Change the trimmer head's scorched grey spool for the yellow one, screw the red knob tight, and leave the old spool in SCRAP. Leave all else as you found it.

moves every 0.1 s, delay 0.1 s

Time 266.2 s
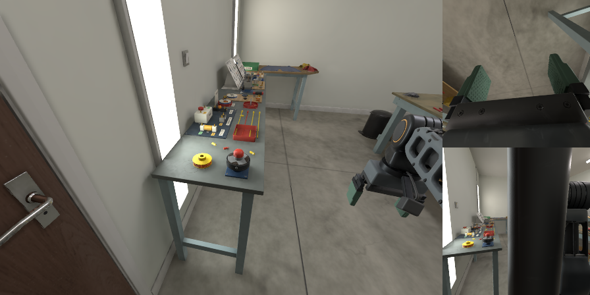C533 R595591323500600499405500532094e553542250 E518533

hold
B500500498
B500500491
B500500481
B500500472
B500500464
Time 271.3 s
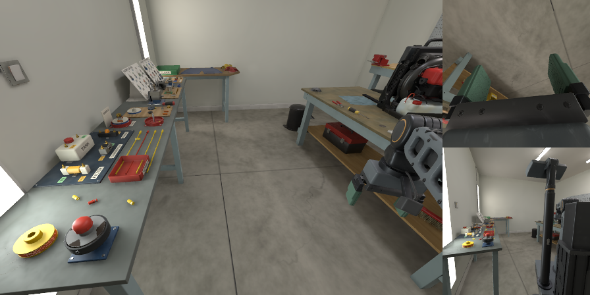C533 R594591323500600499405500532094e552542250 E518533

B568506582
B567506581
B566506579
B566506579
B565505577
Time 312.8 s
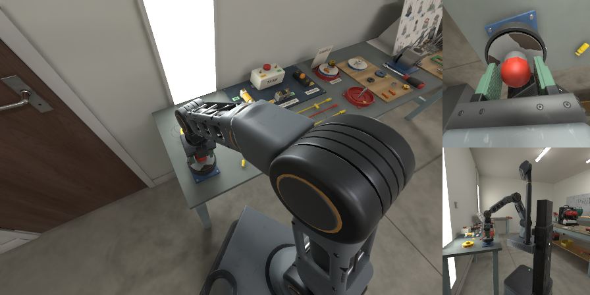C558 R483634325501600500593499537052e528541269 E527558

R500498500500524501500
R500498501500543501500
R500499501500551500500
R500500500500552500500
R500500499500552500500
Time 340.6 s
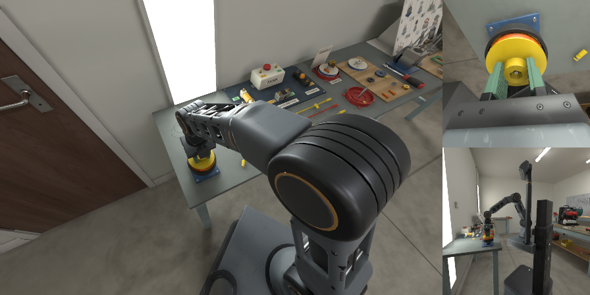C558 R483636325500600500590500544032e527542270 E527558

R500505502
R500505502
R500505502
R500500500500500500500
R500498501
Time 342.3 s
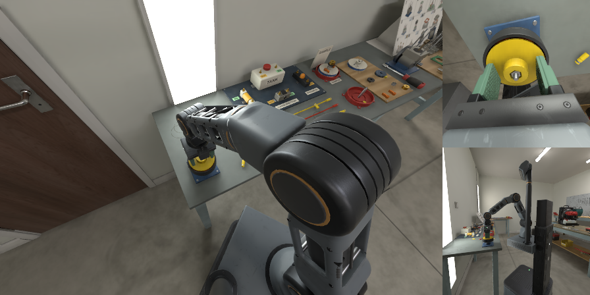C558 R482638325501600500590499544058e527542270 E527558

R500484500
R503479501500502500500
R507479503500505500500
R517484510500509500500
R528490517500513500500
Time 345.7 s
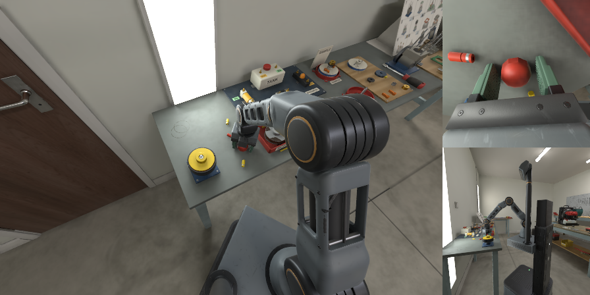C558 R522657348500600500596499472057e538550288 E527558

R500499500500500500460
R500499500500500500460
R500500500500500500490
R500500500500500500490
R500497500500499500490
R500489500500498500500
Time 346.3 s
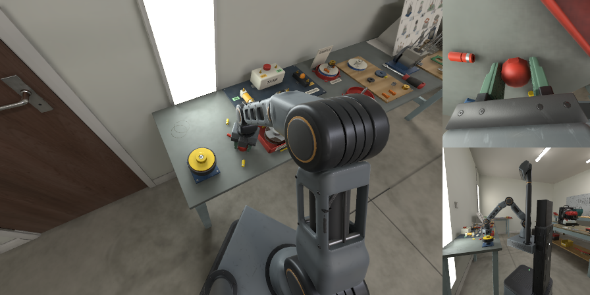C558 R522657348501600500596499473041e538550288 E527558

R500479499500495500500
R498467498500491500500
R494458496500488500500
R488456493500487500500
R482461489500486500500
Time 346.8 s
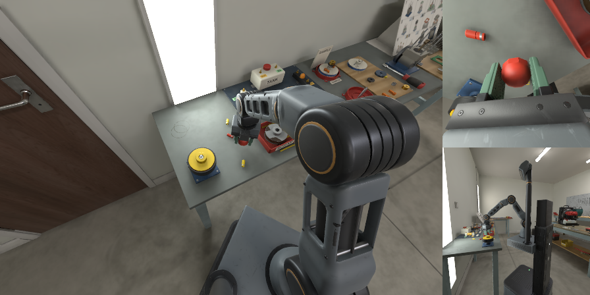C558 R520640347500600500599500488041e539543278 E527558

R474471484499487500500
R467482480499487500500
R461493478500486501500
R458499476500486501500
R458500474500486500500
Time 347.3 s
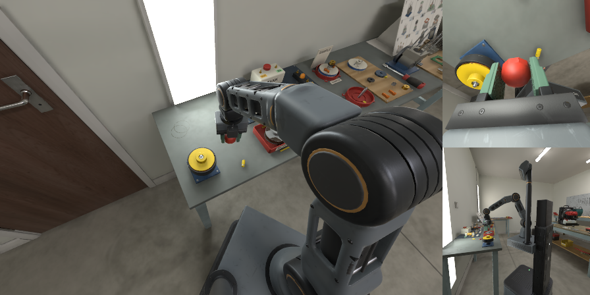C558 R503629337500600500599500514041e535540270 E527558

R460500475500487500500
R464502479500488501500
R472505484499490501500
R483507490499493500500
R492507496500496500500
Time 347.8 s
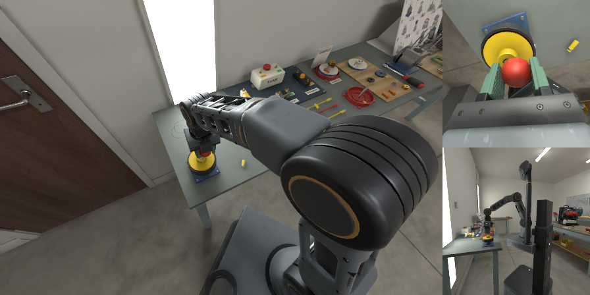C558 R484630326500600500593500536041e529541267 E527558

R498504499
hold
R500500500
hold
R500501500
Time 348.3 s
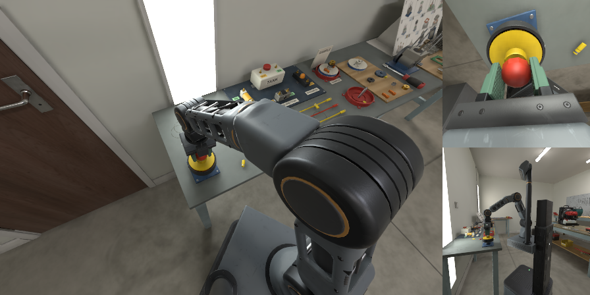C558 R483632325500600500592500538041e529541268 E527558

R500502500
R500504501
R500505501
R500504500
hold
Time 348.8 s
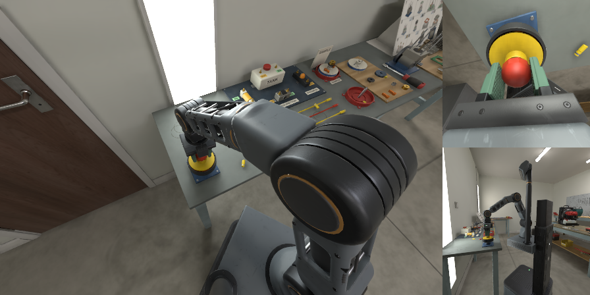C558 R483634325500600500592500538041e528541269 E527558

hold
R500501500500523500500
R500501500500546500500
R500501500500552500500
R500501500500553500500
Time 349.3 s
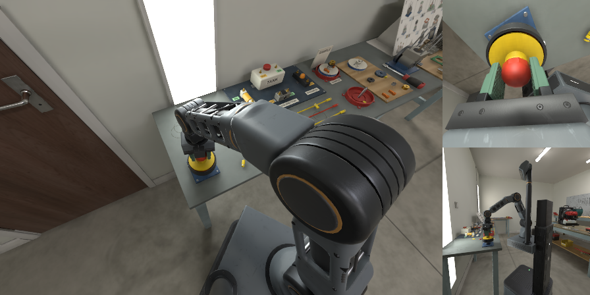C558 R482634325500600500600500495041e528541269 E527558

R500501500500554501500
R500501500500554501500
R500501500499553501500
R499501500499553501500
R499501500500553500500
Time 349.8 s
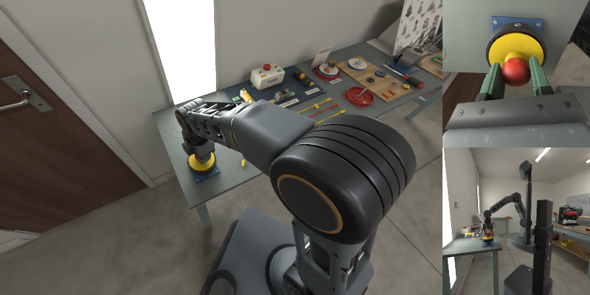C558 R483634325500600500548500412041e528541269 E527558

R499501501500553500500
R499501501500554501500
R499501501500554501500
R499501501500553501500
R499501501500553501500
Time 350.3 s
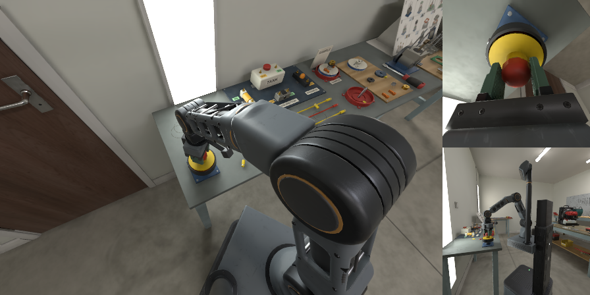C558 R483634325500600500449500414041e528541269 E527558

R499501501500553501500
R499501501500553501500
R499501501500553501500
R500501501500553501500
R500501501500554501500
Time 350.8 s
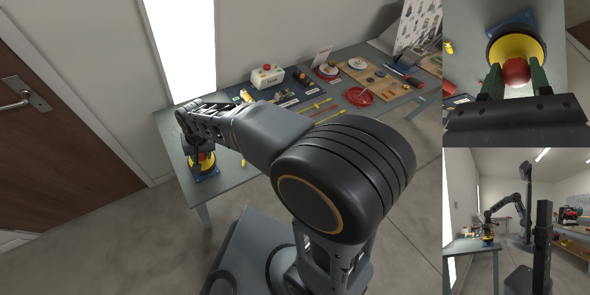C558 R482634325500600500400500498041e528541268 E527558

R500501501500554501500
R500501501500553501500
R500501501500553501500
R500501501500553501500
R500501501500553501500
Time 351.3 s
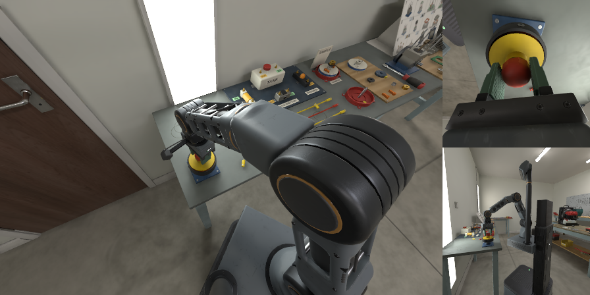C558 R482634325501600500446500584041e528541269 E527558

R500501501500553501500
R500501501500554501500
R500501501500554500500
R500501501500549500500
R500501501500530501500
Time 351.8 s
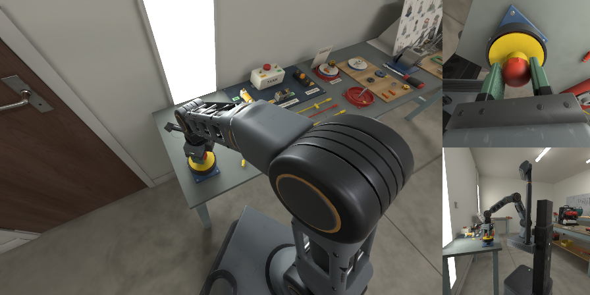C558 R482634325501600500544500590041e528542269 E527558

R500501501500511500500
hold
hold
R500501500500499500511
hold
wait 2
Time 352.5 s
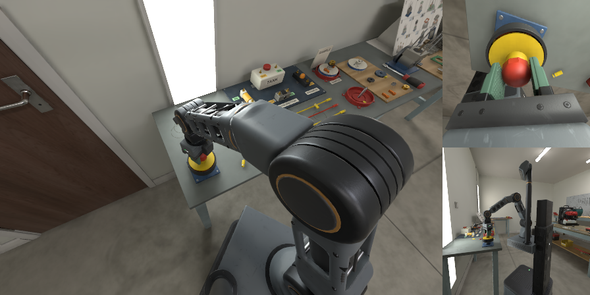C558 R482634325501600500559500581041e528541269 E527558

hold
hold
R501500500500496501500
R501500500500477501500
R500499500501456500500
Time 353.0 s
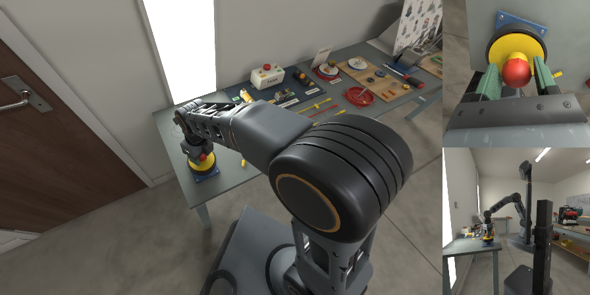C558 R483635325500600500553500585052e528541269 E527558

R500499500501447500500
R500500500500446500500
R500500501500446500500
R500500500500446500500
R501500500501446500500
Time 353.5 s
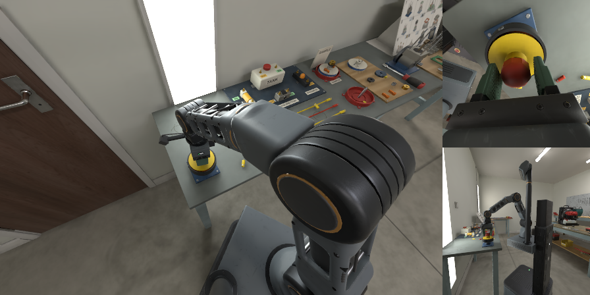C558 R482635325500600500456500590052e528541269 E527558

R500500500501445500500
R500499500500445500500
R500500500500446500500
R501500500500446500500
R500500500501446500500
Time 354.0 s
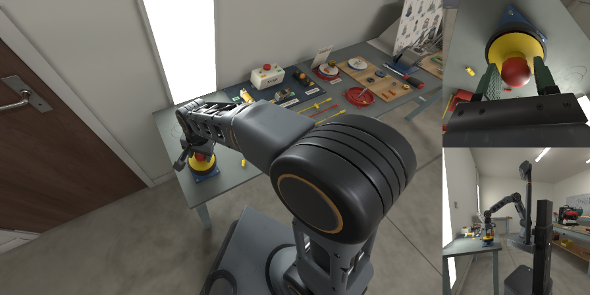C558 R483635325500600500400500507052e528541269 E527558

R500500500501446500500
R500500500500445499500
R500499500500445500500
R500499500500446500500
R501500500501446500500
